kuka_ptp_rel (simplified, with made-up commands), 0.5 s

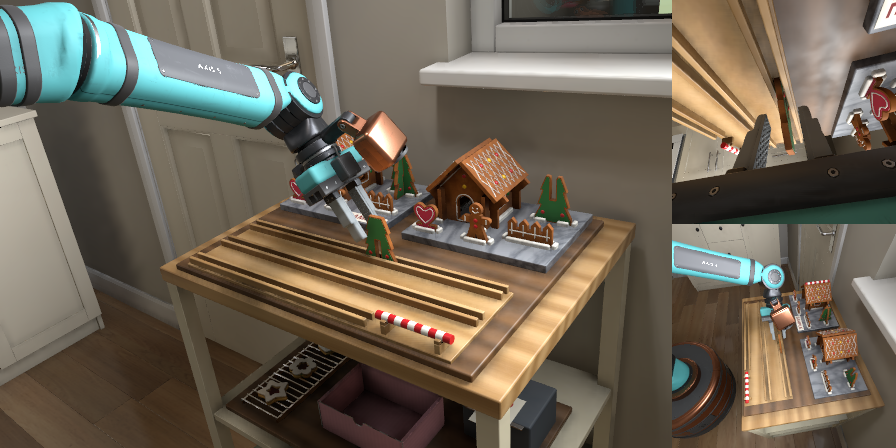R joints -21 8 106 -36 73 108, 701 117 74, 16 -54 -83, 96 29 0, 32. Camera 238 -586 482, 46 78 -42, 83 -55 -13

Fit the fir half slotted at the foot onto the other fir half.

PTP_REL {A1 0.17, A2 -0.10, A3 -0.06, A4 0.39, A5 -0.08, A6 -0.33}
GRIP(7.2)
